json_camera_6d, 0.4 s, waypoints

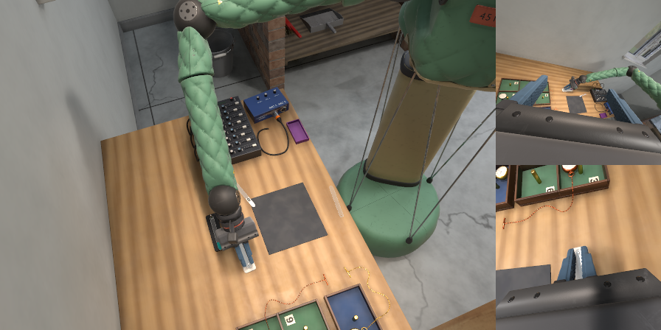R -3 281 1055, 30 90 33, -92 36 -15, 12. L 414 88 461, -90 6 43, 7 -96 28, 110. Camera 1896, -8 -55 -83
{"right": {"position": [-0.003, 0.281, 1.055], "rotation": [0.248, 0.259, -0.933, -0.923, 0.357, -0.146], "gripper": 0.012}, "left": {"position": [0.414, 0.088, 0.461], "rotation": [-0.426, -0.280, -0.860, 0.069, -0.958, 0.278], "gripper": 0.110}}

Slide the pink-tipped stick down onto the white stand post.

{"right": {"position": [-0.002, 0.286, 1.062], "rotation": [0.248, 0.259, -0.933, -0.923, 0.357, -0.146], "gripper": 0.009}, "left": {"position": [0.415, 0.087, 0.461], "rotation": [-0.426, -0.279, -0.860, 0.070, -0.958, 0.277], "gripper": 0.110}}
